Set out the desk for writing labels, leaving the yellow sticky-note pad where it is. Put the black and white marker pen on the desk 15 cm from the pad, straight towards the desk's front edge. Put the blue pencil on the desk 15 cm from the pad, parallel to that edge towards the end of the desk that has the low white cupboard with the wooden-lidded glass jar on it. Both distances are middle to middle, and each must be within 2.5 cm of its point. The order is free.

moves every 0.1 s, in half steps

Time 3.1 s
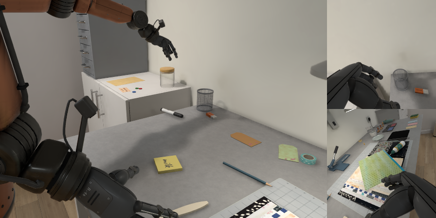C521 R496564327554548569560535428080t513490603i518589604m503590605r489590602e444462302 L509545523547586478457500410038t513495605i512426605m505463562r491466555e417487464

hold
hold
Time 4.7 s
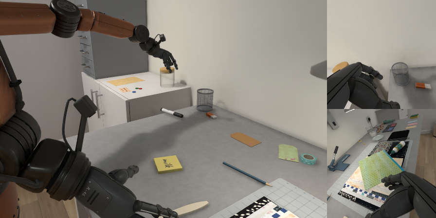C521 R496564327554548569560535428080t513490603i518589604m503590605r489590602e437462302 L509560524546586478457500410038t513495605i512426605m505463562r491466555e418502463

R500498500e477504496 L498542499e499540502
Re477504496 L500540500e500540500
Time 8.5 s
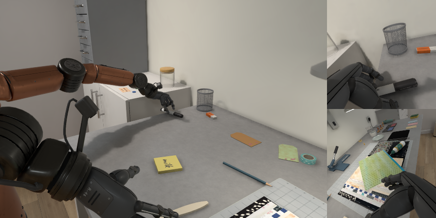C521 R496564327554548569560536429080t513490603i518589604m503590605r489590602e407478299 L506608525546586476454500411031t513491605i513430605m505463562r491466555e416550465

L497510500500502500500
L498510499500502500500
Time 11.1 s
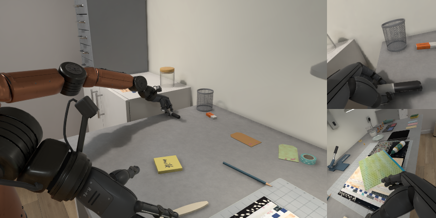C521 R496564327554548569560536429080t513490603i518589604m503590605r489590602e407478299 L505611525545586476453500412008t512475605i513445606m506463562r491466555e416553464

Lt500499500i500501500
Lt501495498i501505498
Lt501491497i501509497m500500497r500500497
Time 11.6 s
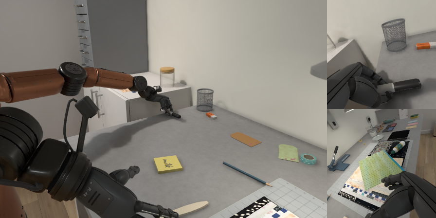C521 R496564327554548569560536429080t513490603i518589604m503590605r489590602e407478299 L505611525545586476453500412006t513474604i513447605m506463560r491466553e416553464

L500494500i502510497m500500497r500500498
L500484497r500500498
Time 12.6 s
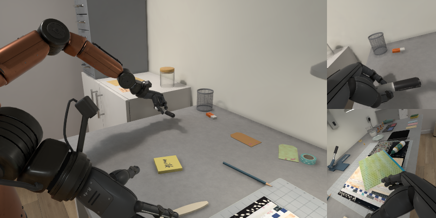C521 R496564327554548569560536429080t513490603i518589604m503590605r489590602e407478299 L498598496543586471443501418006t513473604i514447605m506462553r491465548e407515462

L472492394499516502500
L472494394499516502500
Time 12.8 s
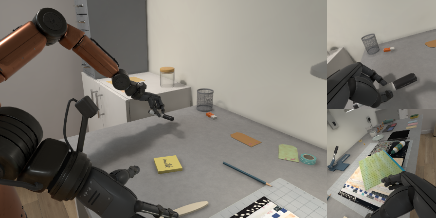C521 R496564327554548569560536429080t513490603i518589604m503590605r489590602e407478299 L494597485541586469439501421000t513469603i514452603m506462553r491465547e407507457

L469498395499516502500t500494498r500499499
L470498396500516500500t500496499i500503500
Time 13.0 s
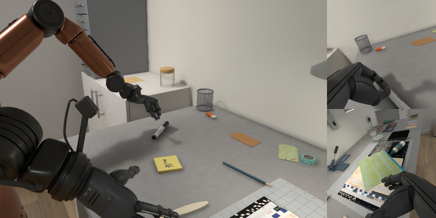C521 R496564327554548569560536429080t513490603i518589604m503590605r489590602e407478299 L491597473539586466434500425000t513465602i515455602m506462553r491464547e408501452

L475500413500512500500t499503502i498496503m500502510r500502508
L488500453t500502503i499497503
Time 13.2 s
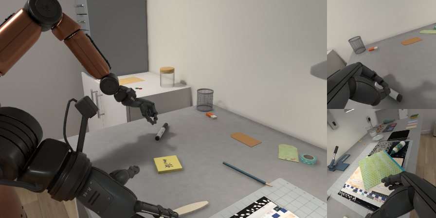C521 R496564327554548569560536429080t513490603i518589604m503590605r489590602e407478299 L488597463538586464431501428000t513465603i514454604m506463555r491465548e409497448

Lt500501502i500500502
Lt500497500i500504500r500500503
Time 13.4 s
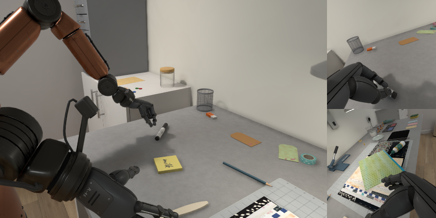C521 R496564327554548569560536429080t513490603i518589604m503590605r489590602e407478299 L488597462537586464430501428000t513467605i513452606m506464562r491466554e409496448

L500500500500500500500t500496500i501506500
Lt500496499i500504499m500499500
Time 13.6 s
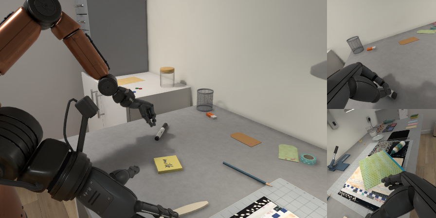C521 R496564327554548569560536429080t513490603i518589604m503590605r489590602e407478299 L488597462537586464430501428000t513465605i514455606m506464563r491466555e409496448

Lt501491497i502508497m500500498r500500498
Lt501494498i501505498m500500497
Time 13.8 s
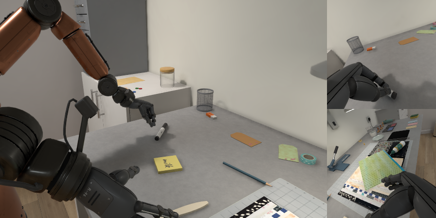C521 R496564327554548569560536428080t513490603i518589604m503590605r489590602e407478299 L488597462537586464430501428000t513464604i514456605m506463562r491466555e409496448

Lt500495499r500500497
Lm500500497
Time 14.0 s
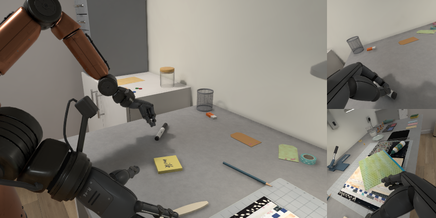C521 R496564327554548569560536429080t513490603i518589604m503590605r489590602e407478299 L488597462537586464430501428000t512464605i514456605m506464559r491466553e409496448

Lr500500498
Lt500497498i500504499r500499499
L503498505500502500500t500505500i499496501m500500501
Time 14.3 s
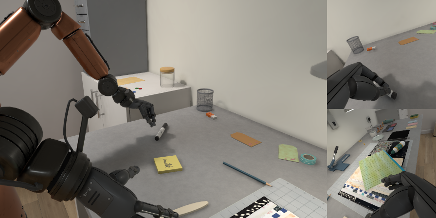C521 R496564327554548569560536428080t513490603i518589604m503590605r489590602e407478299 L488597462537586464430501428000t512464605i514455606m506464558r491466552e409496448

L508500512500506500500t500518501i499484501m500500503r500500503
L508502515500514500500t500525500i499477500m499500504r500501504
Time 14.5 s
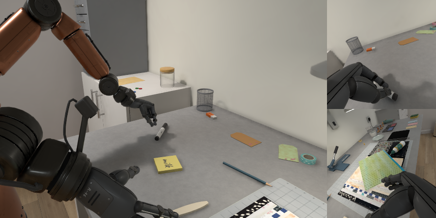C521 R496564327554548569560536429080t513490603i518589604m503590605r489590602e407478299 L489597463537586463429500430000t512470605i513451606m506464559r491466552e408498449

L508502512500520500500m500500502
L506504508499520502500i500489499m500500502
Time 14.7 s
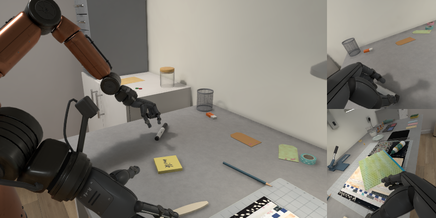C521 R496564327554548569560536429080t513490603i518589604m503590605r489590602e407478299 L490597464534586461424500435023t512486605i513435606m505464562r491467555e405501454

L506502508500518500500
L507510504502516501500
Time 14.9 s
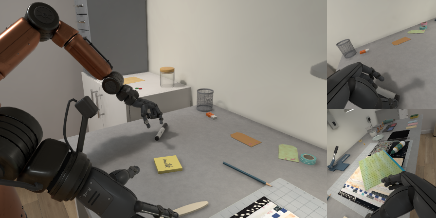C521 R496564327554548569560536429080t513490603i518589604m503590605r489590602e407478298 L490598465531586458420500441029t512489604i513432606m505464562r491467555e401506460

L506506505500516500500
L508494515501520498500
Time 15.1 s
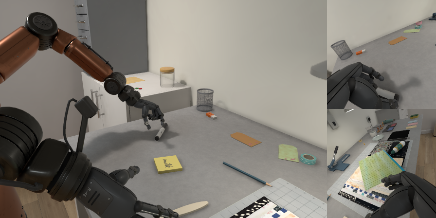C521 R496564327554548569560536429080t513490603i518589604m503590605r489590602e407478298 L491599465528586457417499444030t512490604i513431606m505464563r491467555e394516467

L509486529500526497500
L512492523498534499500
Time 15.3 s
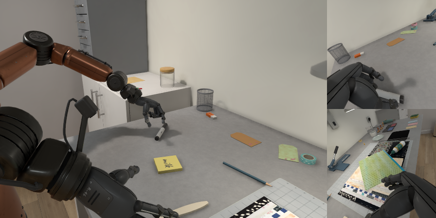C521 R496564327554548569560536429080t513490603i518589604m503590605r489590602e407478298 L492598468524586455412500453030t512490604i513431606m505464563r491467555e387531474

L513500519498536499500
L514502517501536498500
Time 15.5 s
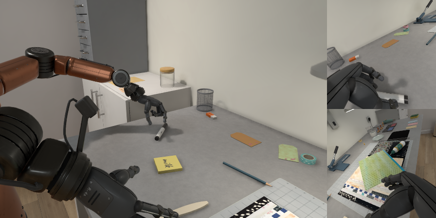C521 R496564327554548569560536429080t513490603i518589604m503590605r489590602e407478299 L493598471518586452406500465030t512490604i513431606m505464563r491467555e387542475

L514504517501536498500
L513506516501536498500
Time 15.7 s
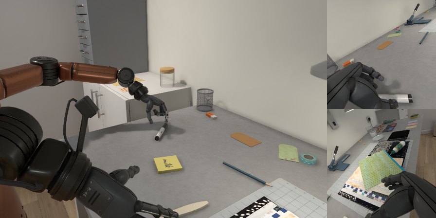C521 R496564327554548569560536429080t513490603i518589604m503590605r489590602e407478299 L494599473512586450403500478030t512490604i513431606m505464563r491467555e391549475

L513508516500536500500
L513508516500536500500
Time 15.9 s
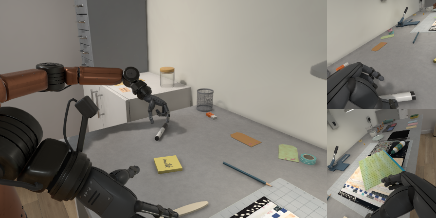C521 R496564327554548569560536429080t513490603i518589604m503590605r489590602e407478299 L495600475505586449400500491030t512490604i513431606m505464563r491467555e397553473

L512510513501534498500
L509510511501528498500
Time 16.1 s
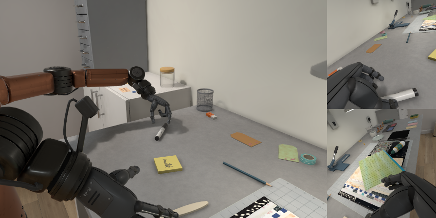C521 R496564327554548569560536428080t513490603i518589604m503590605r489590602e407478299 L496601476498586448400500504030t512490604i513431606m505464563r491467555e405556470

L506510508500524500500
L503510505500518500500
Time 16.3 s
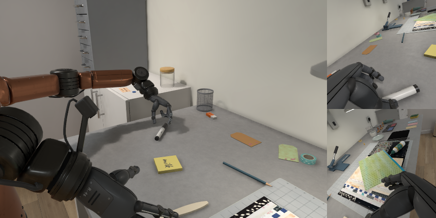C521 R496564327554548569560536428080t513490603i518589604m503590605r489590602e407478299 L497602477493585448401500513030t512490604i513431606m505464563r491467555e412557467

L502510501502510501500
L499506502502504501500
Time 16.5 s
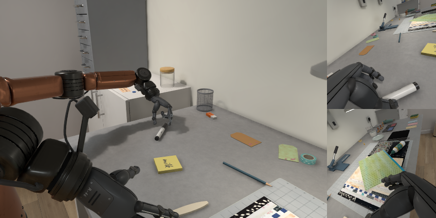C521 R496564327554548569560536428080t513490603i518589604m503590605r489590602e407478299 L497603477491585449402500518030t512490604i513431606m505464563r491467555e416557464

hold
hold
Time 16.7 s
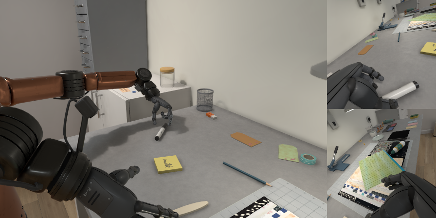C521 R496564327554548569560536429080t513490603i518589604m503590605r489590602e407478299 L497604477490586449402500518030t512490604i513431606m505464563r491467555e416557464

L500500500
hold
L500502500t501495500i500504500
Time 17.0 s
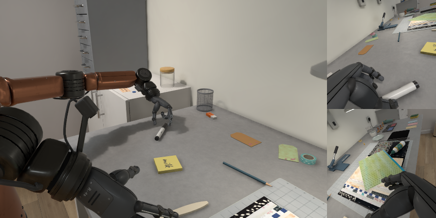C521 R496564327554548569560536429080t513490603i518589604m503590605r489590602e407478299 L497604477491586449402500518030t512490604i513431606m505464563r491467555e416557464

L499506502t501482498i501516498m500500498r500499498
L497510500500502500500t500493499i500506499m500500499r500499500
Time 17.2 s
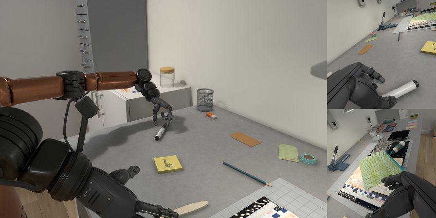C521 R496564327554548569560536429080t513490603i518589604m503590605r489590602e407478299 L497605477490586449402500518016t513480604i513441605m505464562r491466555e416558464

L497510500t502482496i502518496m500500498r500500498
L498510499t500507501i499494501m500500501r500500501
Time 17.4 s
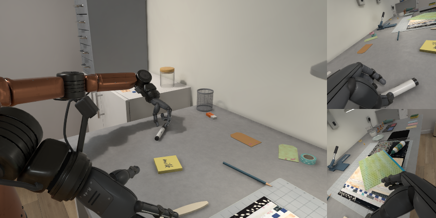C521 R496564327554548569560536429080t513490603i518589604m503590605r489590602e407478299 L497606477490586449402500519006t514474602i514447604m506464561r491466554e417558464

L500510500
L499510502501502498500
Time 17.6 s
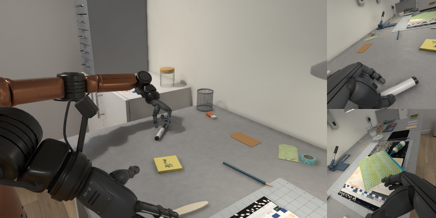C521 R496564327554548569560536429080t513490603i518589604m503590605r489590602e407478299 L497607477490586449402500519019t513483604i513438605m505464562r491466555e417559463

L499510502
L498510499
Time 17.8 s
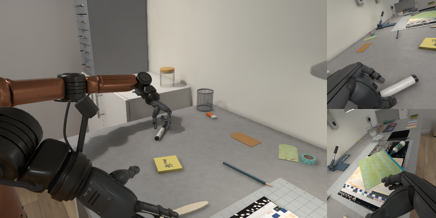C521 R496564327554548569560536429080t513490603i518589604m503590605r489590602e407478299 L496608477490586450402500520023t513485604i512436606m505464562r491466555e418559463

L498510499
L500510500500502500500
